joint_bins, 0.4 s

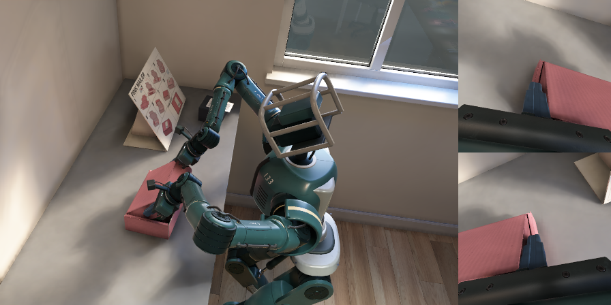R joints 125 34 -117 127 68 -73 106, 462 -126 970, 64 -7 -77, -16 -99 -4, 0. L joints 129 34 -124 122 -111 58 -88, 492 115 972, 63 -7 -77, -6 -100 4, 0. Torso joints 311. Base. Camera 245 1042 2031, 1 -77 -64, -99 -8 9

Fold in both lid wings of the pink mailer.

126 121 116 143 93 120 159 1 121 130 122 147 78 136 166 0 128 128 128 128
